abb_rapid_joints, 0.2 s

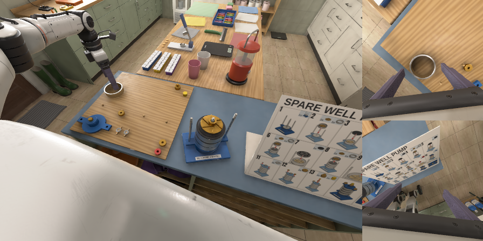R joints 147 70 -115 100 -65 116 -119, 360 -400 1201, 0 0 -100, -48 -88 0, 128. L joints 89 53 -108 38 104 -78 -47, 531 578 900, 0 0 -100, -51 -86 0, 112. Torso joints 398. Base. Head 23 54. Camera 137 28 1357, 54 23 -81, 39 -92 0
T_ROB_R: MoveAbsJ [147.3,69.7,-114.7,100.2,-65.4,115.6,-119.5], vmax, fine, tool0;
T_ROB_R: g_MoveTo 128.0;
T_ROB_L: MoveAbsJ [89.2,52.6,-107.8,37.6,104.5,-78.4,-47.2], vmax, fine, tool0;
T_ROB_L: g_MoveTo 112.3;
Set_torso [398.5];
Set_base [0.0,0.0,0.0];
Set_head [22.8,54.4];

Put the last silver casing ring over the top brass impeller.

T_ROB_L: MoveAbsJ [89.3,52.7,-107.9,38.2,104.2,-78.2,-46.6], vmax, fine, tool0;
Set_head [22.7,54.3];
